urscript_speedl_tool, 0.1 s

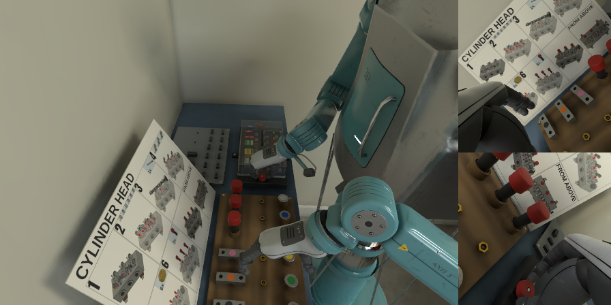R 97 611 618, 1 96 29, -100 0 2, 14, tips 15 26 125, 16 63 125, 6 45 63. L 89 501 266, 3 100 0, 100 -3 -8, 96, tips 15 12 123, 21 -106 124, 4 -106 125. Base. Camera 647, 0 64 77, 100 0 0

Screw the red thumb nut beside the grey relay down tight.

speedl(in_tool([0.005, 0.001, -0.001, -0.31, -0.02, -1.02]), a=5) # right
rq_move(213) # right
set_thumb([-0.006, -0.015, 0.000]) # right
set_index([-0.001, 0.016, 0.002]) # right
set_middle([0.000, 0.000, 0.000]) # right
speedl(in_tool([0.000, 0.000, 0.000, 0.00, 0.00, 0.00]), a=5) # left
rq_move(0) # left
set_thumb([0.000, 0.000, 0.000]) # left
set_index([0.000, 0.000, 0.000]) # left
set_middle([0.000, 0.000, 0.000]) # left
set_base([0.000, 0.000, 0.00])
